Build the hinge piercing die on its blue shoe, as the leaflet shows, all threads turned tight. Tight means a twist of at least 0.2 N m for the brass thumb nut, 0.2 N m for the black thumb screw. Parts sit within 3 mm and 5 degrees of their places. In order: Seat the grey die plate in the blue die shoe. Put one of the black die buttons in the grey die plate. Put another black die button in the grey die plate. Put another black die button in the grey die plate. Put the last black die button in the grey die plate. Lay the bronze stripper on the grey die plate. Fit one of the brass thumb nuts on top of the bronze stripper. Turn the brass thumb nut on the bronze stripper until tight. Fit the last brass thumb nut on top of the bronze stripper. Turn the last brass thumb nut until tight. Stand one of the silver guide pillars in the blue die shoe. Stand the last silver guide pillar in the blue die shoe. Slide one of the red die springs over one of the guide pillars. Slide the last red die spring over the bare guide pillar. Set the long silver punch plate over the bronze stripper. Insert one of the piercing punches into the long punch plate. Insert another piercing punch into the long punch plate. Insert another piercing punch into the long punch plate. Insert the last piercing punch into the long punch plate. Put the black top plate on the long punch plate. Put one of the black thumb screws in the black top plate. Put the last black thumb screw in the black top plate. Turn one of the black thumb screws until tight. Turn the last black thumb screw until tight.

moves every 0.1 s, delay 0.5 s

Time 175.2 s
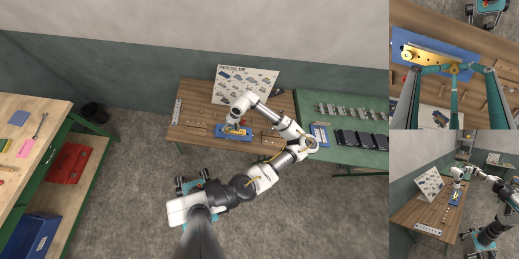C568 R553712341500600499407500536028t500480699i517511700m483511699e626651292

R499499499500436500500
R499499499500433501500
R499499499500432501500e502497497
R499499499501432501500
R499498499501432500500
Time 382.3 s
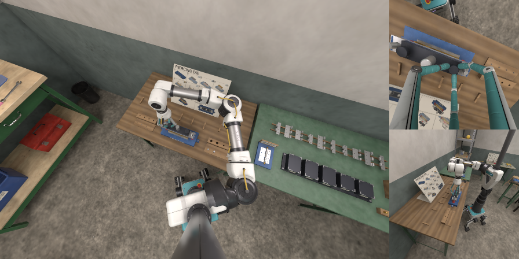C568 R452699344500600500415500552022t500482699i514508699m485509699e540638340

R499499499500512500500
R499499499500533500500
R499499499500552500500
R499499498501563500500
R499499498501567500500
R499499498500569500500
R499499498500569500500
R499499499500569500500
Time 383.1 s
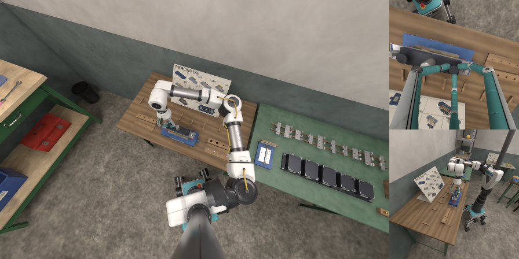C568 R452699344500600500440500580022t500482699i514508699m485509699e540638340

R499499498500569500500t500508497i487494495m512491495e501493499
R499499498500569500500t500507497i488495496m510492496
R499499498500569500500i488494496m511491496
R499499498500568500500t500507498
R499499499500568500500t500508498i486493495m513490495
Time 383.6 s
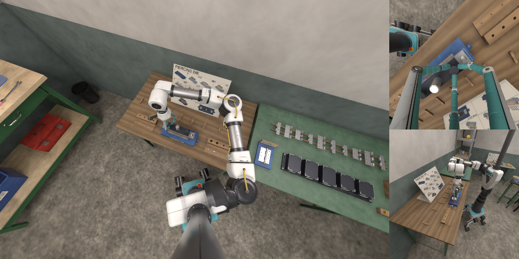C568 R452699344500600500534500594022t500483699i514508699m485510699e540637340

R499499498500569500500t500510497i484492494m514489494
R499499498500569500500m515489494
R498499498500569500500
R498499499500568500500
R498499499500569500500m514489494
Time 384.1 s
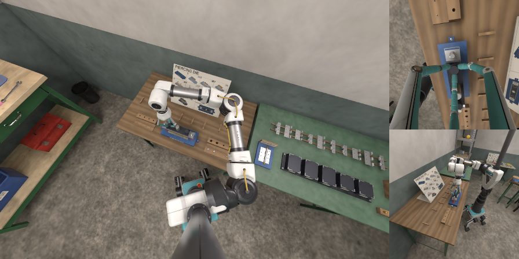C568 R452700344500600500594500533022t500483699i514509699m485510699e540635339

R498499499500569500500
R498499499500569500500
R498499499500569500500e500493499
R498499499500569500500
R498499499500569500500
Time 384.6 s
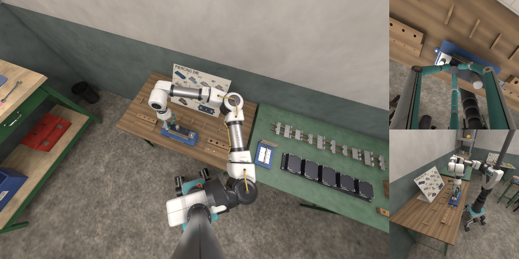C568 R452700344500600500579500439021t500483698i514509699m486510699e540633339

R499499499500568500500
R499499499500568500500i483494494
R499499499500569500500
R499499499500569500500
R499499499500569500500e500491498
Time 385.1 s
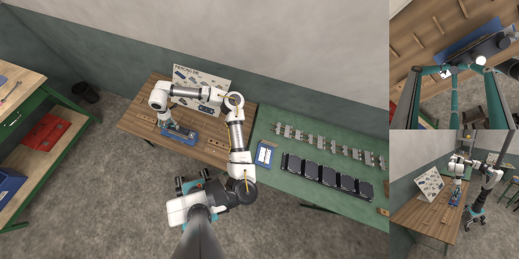C568 R452700344500600500482500402021t500483698i515508699m486509699e540630339

R499499499500556499500t500505498i491497497m507495497
Rt500501500i501500500m501500500
R499499499500512500500t500499500m499501500
Rt500499500i501501500m499501500
Rt500498500i501501500m498501500
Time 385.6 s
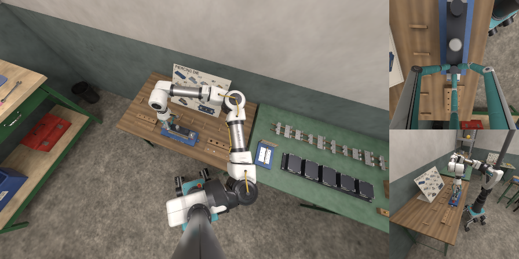C568 R452700344500600500408500460021t500483698i514508699m486509699e541627338

Ri501501500
hold
Ri502501500m498500500
R500499499500497500500i502501500
R499499499500478500500t500499500i501501500m498500500
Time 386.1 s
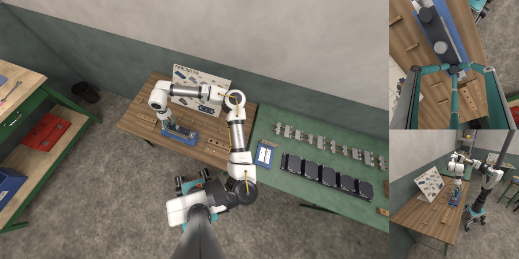C568 R452700344500600500402500478026t500480699i517509699m484511699e541626338

R499499499500457500500
R499499499500441500500i500501500
R499499499500435500500t500499501
R499498499501433500500
R500499498501432500500
R499499498500431500500
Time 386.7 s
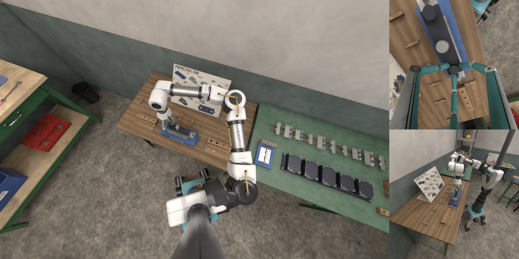C568 R452700344500600499413500451031t500478699i519511699m481511699e541627338

R500499499500432500500
R499499499500432500500e500505501
R499499499500432500500
R500499498501432500500
R499499498501432500500
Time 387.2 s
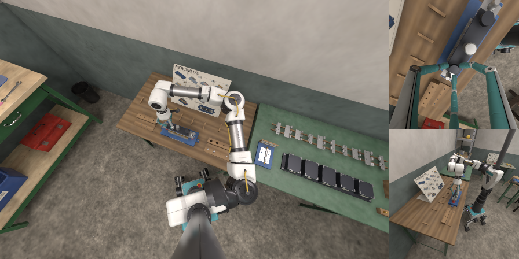C568 R452700344500600500492500400031t500477700i519511699m481511699e541630339

R499499499500432500500
R499499499500432500500
R500499499500431500500
R500499498500431500500
R500499499500432500500
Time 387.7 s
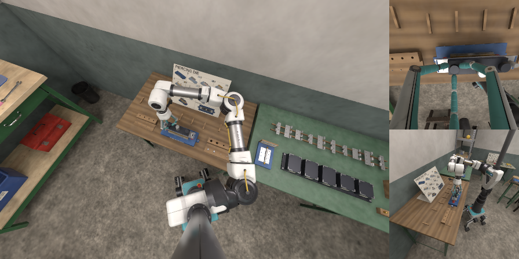C568 R452700344500600500578500438031t500477700i519511699m481511699e541632339

R499499499500432500500
R499499499500432500500
R499499498500432500500e501502500
R499499498500432500500
R499499499500432500500
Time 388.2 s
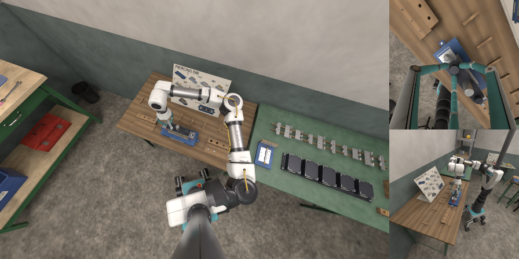C568 R452700344500600500595500531031t500477700i519511699m481511699e540635340

R499499499500432500500
R500499499500432500500
R500499499500432500500
R500499498500432500500
R499499499500431500500
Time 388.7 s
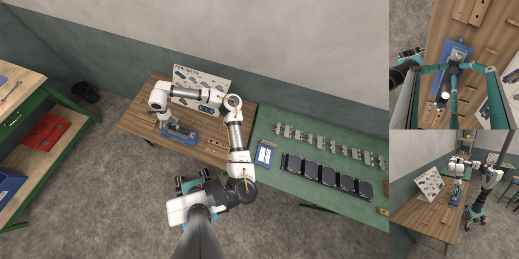C568 R452700344500600500527500596031t500477700i519511699m481511699e540637340

R499499499500435500500
R499499499500453500500
hold
hold
Rt500504499i498498500m502499500
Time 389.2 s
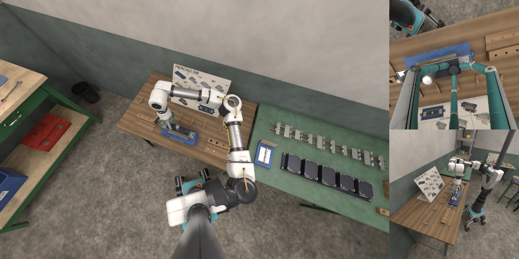C568 R452700344500600500443500582031t500477700i519511699m481511699e540639340

Rt500506499i496497500m504498500
Rt500505500
Rt500499500i496498500m504498500
Rt500501500i499499500m501499500
Rt500506498i493496498m507496498
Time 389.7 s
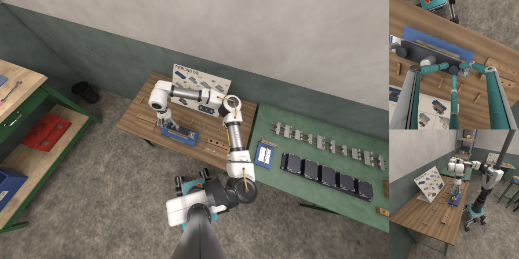C568 R452700344500600500415500552028t500479699i518510699m482510699e540639340

Rt500512496i488493495m512493495
Rt500514496i485491494m515491494
R499499499500503500500
R499499499500522500500t500512496
R499499499500543500500
R500499499500559500500m513490494
R499499498500566500500t500508498i490495497m508492497e501495500
R499499498500568500500
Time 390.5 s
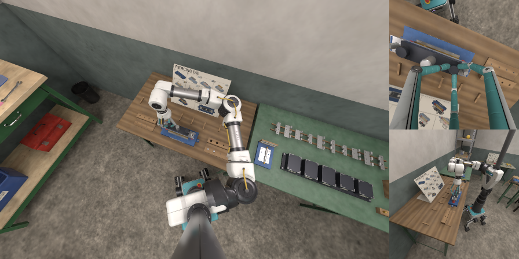C568 R452700344500600500415500553022t500482699i514508699m485509699e540639340

R499499498500569499500
R499499498500569500500
R499499498500569500500
R499499498500569500500i489494496m510490496
R499499498500569500500t500509497i488493495m512489495
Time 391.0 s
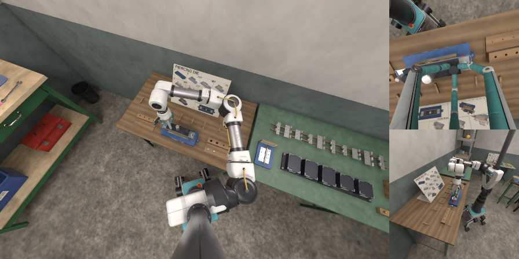C568 R452700344500600500485500599022t500482699i514508699m485510699e540637340

R499499498500568500500t500510497i486492495m513488495
R499499498500568500500t500511497m514488494
R499499498500568500500
R499499498500569500500i486491494m514487494e501494499
R499499498500569500500
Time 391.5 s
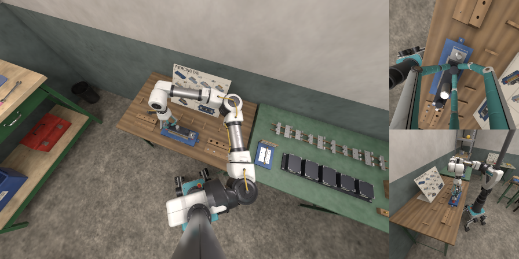C568 R452700344500600500568500574022t500482699i514509699m485510699e540636339

R498499498500569500500
R498499498500569500500
R498499498500569500500
R498499498500569500500
R498499499500568500500
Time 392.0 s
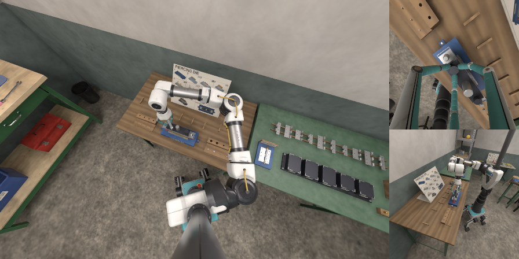C568 R452700344500600500599500484022t500482699i514508699m485510699e540634339

R498499499500568500500i484493494m512487494e502494499
R498499499500569500500
R498499499500569500500
R498499499500569500500
R498499499500569500500
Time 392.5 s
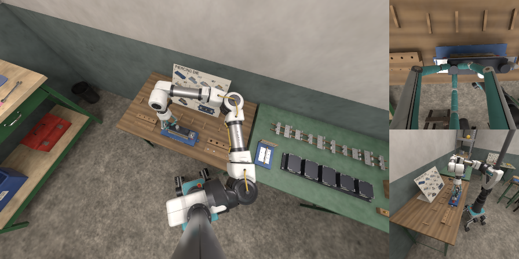C568 R452700344500600500541500409022t500482699i515508699m486510699e540632339

R498499500500569500500
R498499500500569500500m511486494e501491498
R499499500500565500500t500509497i489494496m508490496
R499499499500545500500t500503499i496498499m503497499
R499499499500522500500t500499500i500501500m500501500
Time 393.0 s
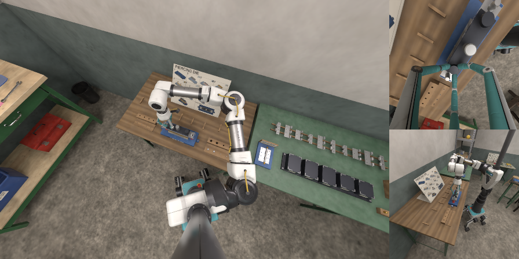C568 R452700344500600500438500422022t500482699i514508699m486509699e540629338

Rt500499500i501501500m499501500
R500499499500500500500t500499500i501502500m498501500
Rt500499500i502501500m498501500
Rt500499500
Rm498500500
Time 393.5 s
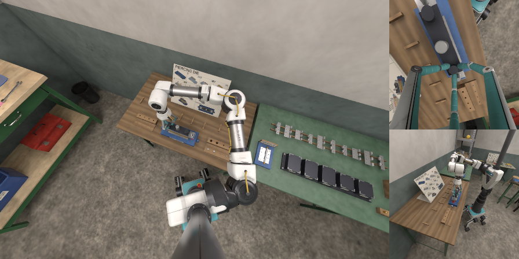C568 R452700344500600500402500479024t500480699i515508699m485510699e541626338

Ri501501500
R499499499500490500500i501501500m498500500
R499499499500474500500i501501500
R499499499500458500500
R499499499500450500500t500499500
R499499499500447500500
R500499499501446500500
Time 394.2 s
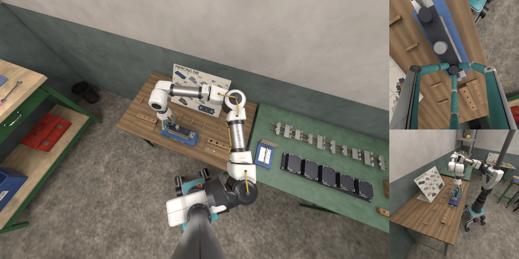C568 R452700344500600500403500476030t500479699i518510699m482511699e541626338

R500499498501446500500
R500498498501446500500
R499499499500455500500
R499499499500472500500
R499499499500487500500
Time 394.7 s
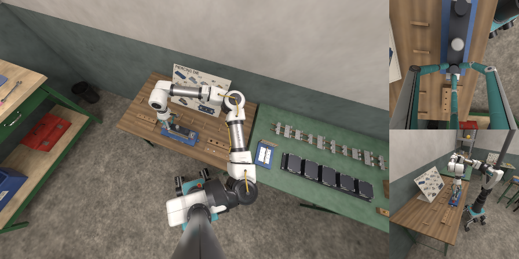C568 R452700344500600499439499421031t500478699i519511699m481511699e541629339

hold
Rt500505500i496498500m504497500
hold
Rt500505500i496498500
Rt500500501i501500500m504498500
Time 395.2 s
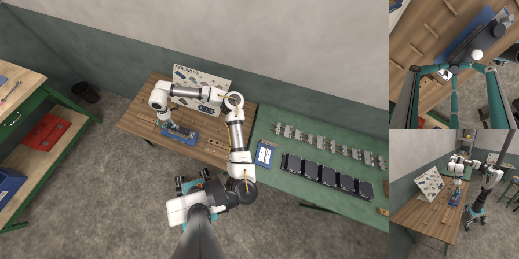C568 R452700344500600500491500400031t500478699i519511699m481511699e541631339

Rt500506498i492495497m507496497
Rt500517494i479488492m520488492
Rt500521492i473485489m525486489
hold
R499499498500504500500
R499499498500512500500m523485489
R499499498500519500500
R499499498500523500500
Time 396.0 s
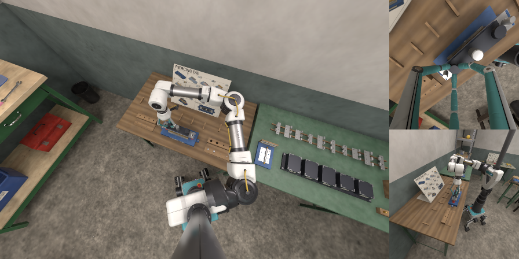C568 R452700344500600500491500400021t500484699i515509699m486509699e541631339

R499499498500524500500
R499499498500524500500t500520493i472485488m524484489
R500499498500524499500t500523491i468484486m527482487
R500499498500524499500t500526489i465482483m531480484e500495499
R499499498500524500500t500527489i463482482m532479483
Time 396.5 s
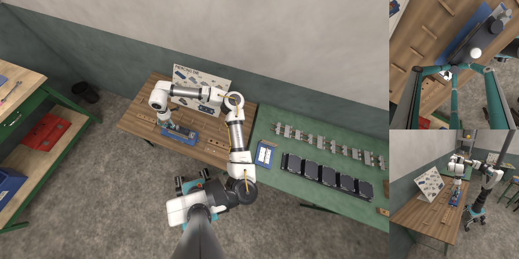C568 R452700344500600500474500403021t500484699i516508699m487508699e541631339

R499499498500524500500
R500498498500524500500
R500499498500525500500
R500499498500525500500i462485482m530476483
R500499498500525500500
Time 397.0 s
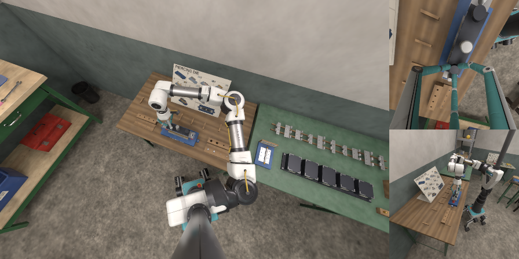C568 R452700344500600500443500418020t500484698i516508699m487509698e541629338

R500499498500524500500i460487482m528474484
R500498498500524500500
R499498498501525500500i459490482m527471483
R499498498500525500500
R499498498500521500500i458491482m525469483
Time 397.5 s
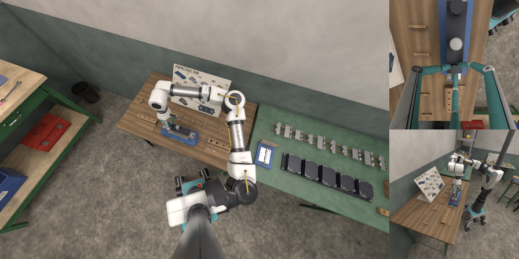C568 R452700344500600499416499445021t500484698i518505699m490511698e541628338

Ri458493482m524468483
Rt501526490i457495482m523466483
Rt501526490i457496482m523465483
Rt501526490i456497482m522464483
Rt501526489i456498482m522463482
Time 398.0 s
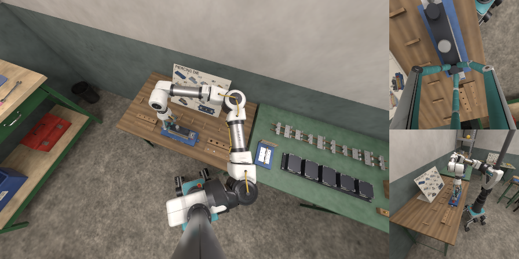C568 R452700344500600500403500475020t500484698i517503699m490513698e541626338

Rt501520492i468492487m522475487
Rt500507498i488499497m506490497
Rt500499500i501500500m500501500
Ri501501500m499501500
R499499498t500499500i501502500m498501500
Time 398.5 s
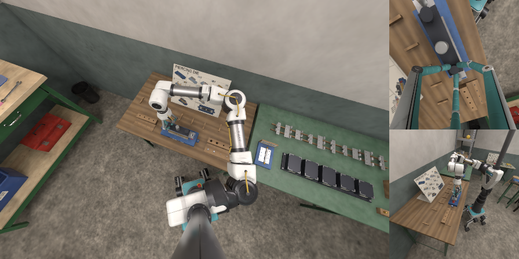C568 R452700344500600500403499477020t500484698i516504699m489512698e541626338

Rt500499500i501502500m498501500
Rt500497500i503502500m497501500
hold
hold
Ri500503500m497500500
Rt500499500i499504500m496498500
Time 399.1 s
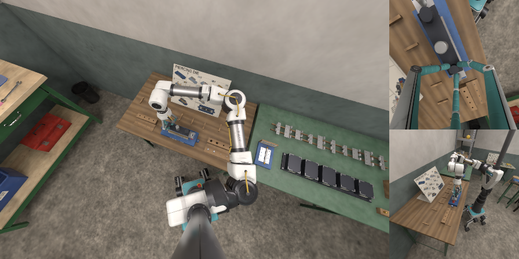C568 R452700344499600500403499478026t500481699i519505699m488514699e541626338

Rt500499501m495498501
Rt500499501i500503501m497498501
Ri500502500
Rt500499500m499499500
hold
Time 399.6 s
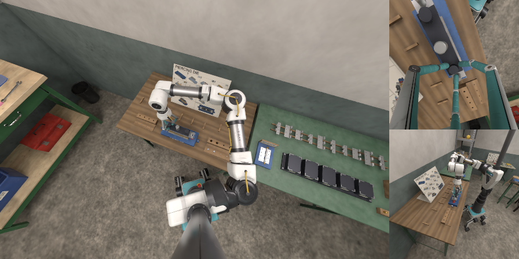C568 R452700344499600500403499478032t500478699i521509699m482514699e541626338

hold
R499499499500482500500t500502499i498499499m503498499
R499499499500464500500t500507498i492496498m509495497
R499499499500450500500t500502500i498499500m503498499
R499499499501449500500t500506499i492496498m508496498
R499499498501463500500t500497502i503502502m496503502
R500499498t500498501
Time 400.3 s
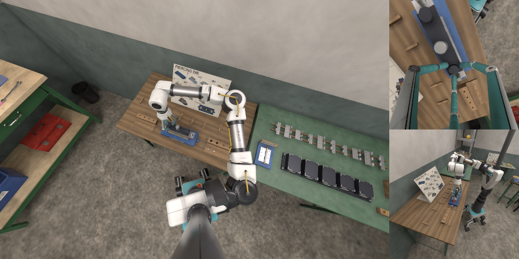C568 R452700344499600499403499474034t500476699i520511699m480512699e541626338

Rt500497501i505501502m494503502
R500499499500498500500t500503500i499498500m502499500
Rt500506500i495497500m505497500
R499499499
Rt500501500i495497500m505497500
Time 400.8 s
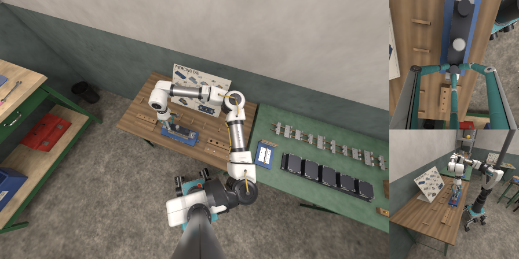C568 R452700344500600500434500425029t500479700i518511700m482511699e541629338

Rt500506498i493496497m507496497
Rt500517493i479488491m520488491
Rt500528489i467481484m531482484
Rt500530488i464479481m535480482
R499498498500501500500i464479481m534479482
R499498498500507500500
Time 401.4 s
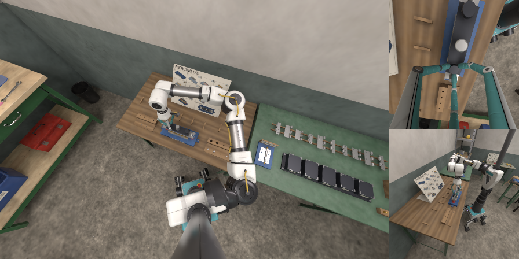C568 R452700344500600500436499424022t500482700i516509700m485509700e541629338

R499498498500514500500
R499498498500520500500
R499498498500522499500
R499498498500522499500i462483482m531477483
R500498497500522499500i460485481m529475483
R500498497500523500500m527474484
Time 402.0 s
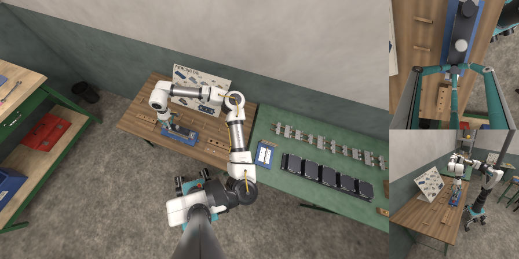C568 R452700344500600499431499428020t500484699i515507699m487509699e541629338

R500498497500523500500t500528489i457488481m525472484
R500498497500523500500i456490481m523470484
R499498498500522500500i457492481m524468483e502496499
R499498498500516500500i457494482m523466483
Rt501528489i457496482m522464483
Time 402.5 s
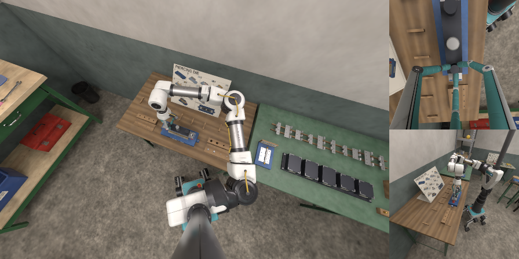C568 R452700344500600500414500450020t500484699i519504699m492512698e541628338

Rt501528489i456498482m521462483
Rt501528489i456499482m520460482
Rt501528489i456500482m520459482
Rt501528489i455501482m520458481
Rt501515495i477496492m513479492
